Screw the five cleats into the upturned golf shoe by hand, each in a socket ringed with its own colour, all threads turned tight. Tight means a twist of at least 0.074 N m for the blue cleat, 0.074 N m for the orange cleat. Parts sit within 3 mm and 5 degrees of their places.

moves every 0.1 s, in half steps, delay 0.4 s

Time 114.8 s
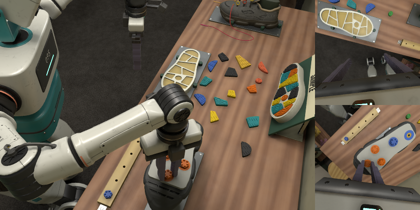C547 R506675351500600500597500524024e438625323 L482677473500600500501500400128e448622539

R502500499500566500500
R500500500500526500500
R500500500500504500500
R500500500500488500500
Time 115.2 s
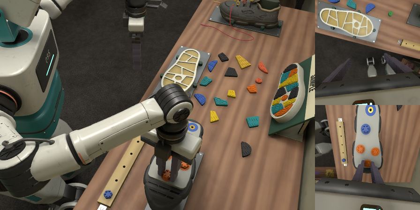C547 R506675351500600500580500441024e437623324 L482677473500600500501500400128e448622539

R500500500498450501500
R500500500498410501500e503502501
R500502500501390502500
R499502498501384502500
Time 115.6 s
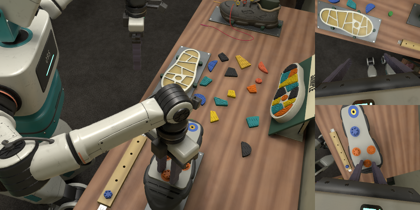C547 R506675351500600500567500426035e437622324 L482677473500600500501500400128e448622539

R499500498500384500500
R500500500500384500500
R500500500500382500500e502504499
R500500500500382500500
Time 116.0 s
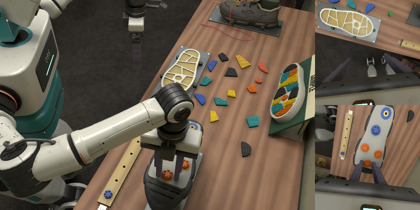C547 R506675351499600500599500486035e438623324 L482677473500600500501500400128e448622539

R500500500500384500500
R500500500500384500500
R500500500500384500500
R500500500500384500500e503504501
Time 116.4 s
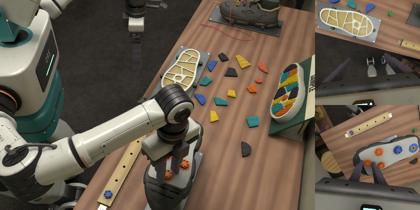C547 R506675351500600500573500568035e439625323 L482677473500600500501500400128e448622539

R500500500500384500500
R500500500500384500500
R500500500499382503500
R500500500500382500500
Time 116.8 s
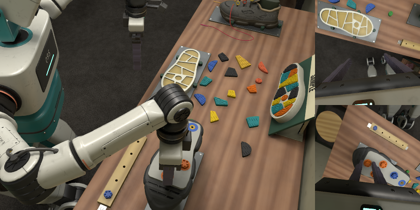C547 R506675351500600499493501600035e439628323 L482677473500600500501500400128e448622539

R500500500500384500500e499502498
R500500500500384500500
R501500502501384502500
R500502500499384503500
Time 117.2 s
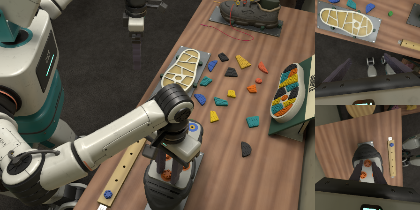C547 R506675351500600499418500557035e440629323 L482677473500600500501500400128e448622539

R500500500500384500500
R500498500500382500500e496500498
R499500498500382500500
R500500500500384500500
